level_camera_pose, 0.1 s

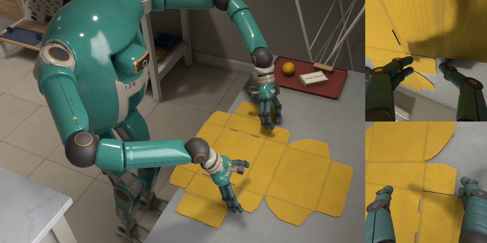R 100 991 763, 54 84 10, -29 29 -91, 126, tips 0 -75 146, 12 74 147, -12 74 147. L 248 1006 1055, 14 84 -53, 60 35 72, 49, tips 0 34 146, 12 -33 147, -12 -33 147. Base. Camera 1835, -6 68 73, 100 8 0
R525748441554584510471529409126t500500500i500500500m500500500 L562752514514584447560535572049t500500500i500500500m500500500 B500500500

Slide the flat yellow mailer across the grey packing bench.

R525749441554584510471529409126 L562753514514584447560535572050t500501500i500499500m500499500
